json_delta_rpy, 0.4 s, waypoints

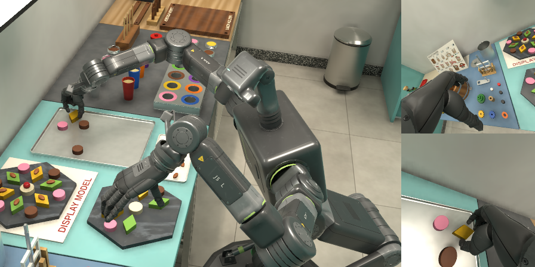R 632 -483 32, -1 1 -100, 65 -76 -1, 26, tips 15 19 124, 15 75 125, 6 43 74, -10 40 66, -21 39 60. L 546 287 300, 0 0 -100, -100 0 0, 96, tips 15 12 123, 21 -106 124, 4 -106 125, -13 -107 122, -28 -104 102. Base. Camera 687 1130 1139, -25 -76 -60, -96 26 7

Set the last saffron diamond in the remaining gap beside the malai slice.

{"right": {"position": {"x": 0.0, "y": 0.0, "z": -12.0}, "rotation": {"roll": -0.1, "pitch": -0.4, "yaw": -0.7}, "grip": 0.18, "thumb": {"thumb_x": 0.1, "thumb_y": 6.0, "thumb_z": 0.3}, "index": {"index_x": 0.1, "index_y": -5.7, "index_z": 0.0}, "middle": {"middle_x": -0.3, "middle_y": 0.1, "middle_z": -0.4}, "ring": {"ring_x": 0.0, "ring_y": -0.1, "ring_z": 0.0}, "little": {"little_x": 0.6, "little_y": 0.2, "little_z": -0.4}}, "left": {"position": {"x": 0.0, "y": 0.2, "z": 0.0}}, "base": {"forward": 0.3, "left": 0.1, "turn_left": 0.0}}
